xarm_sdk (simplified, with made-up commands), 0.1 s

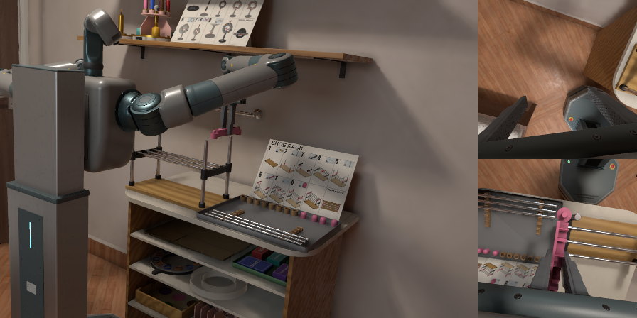R 510 -250 326, 0 0 -100, 5 100 0, 21. L 419 481 260, 0 0 -100, 39 -92 0, 128. Base. Camera -956 -1132 602, 85 47 -22, 50 -86 8
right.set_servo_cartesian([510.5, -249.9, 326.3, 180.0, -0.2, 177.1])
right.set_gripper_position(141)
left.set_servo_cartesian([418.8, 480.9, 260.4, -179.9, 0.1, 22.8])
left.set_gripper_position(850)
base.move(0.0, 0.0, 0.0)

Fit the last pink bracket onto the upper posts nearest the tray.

right.set_servo_cartesian([510.6, -245.5, 326.4, 180.0, -0.2, 177.1])
right.set_gripper_position(2)
left.set_servo_cartesian([418.8, 481.0, 260.4, -180.0, 0.1, 22.8])
